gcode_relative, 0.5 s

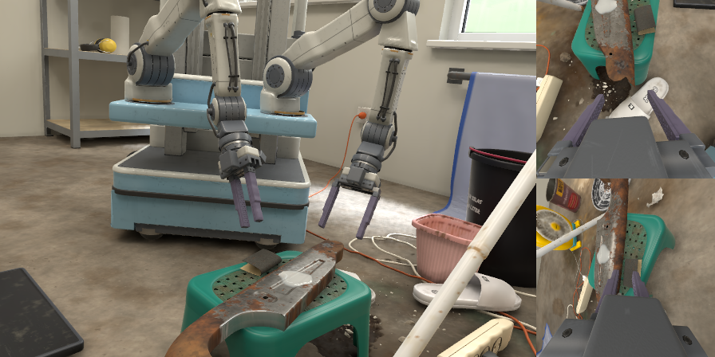R 698 126 232, 57 28 -77, -42 -70 -58, 24. L 577 324 187, 48 -33 -82, -55 -83 1, 80. Camera 1496 141 512, -97 1 -24, -1 100 9

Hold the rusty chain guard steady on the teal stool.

T1 G91 G1 X0.1 Y0.0 Z-1.6
T2 G91 G1 X0.1 Y0.1 Z-1.0
